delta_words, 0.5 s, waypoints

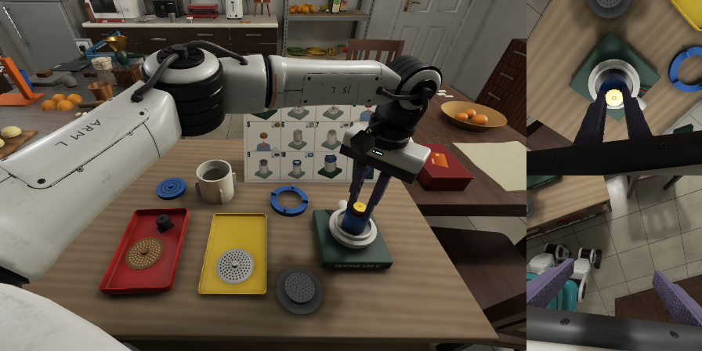R 391 106 -24, 0 100 0, 89 0 -45, 128. L 205 385 345, 0 100 0, -74 0 67, 25. Base. Head 27 41. Camera 510, 0 66 76, 100 0 0

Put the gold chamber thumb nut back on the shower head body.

R right 0 L down 2 near 1 tipaway 0 open 13 B500500500
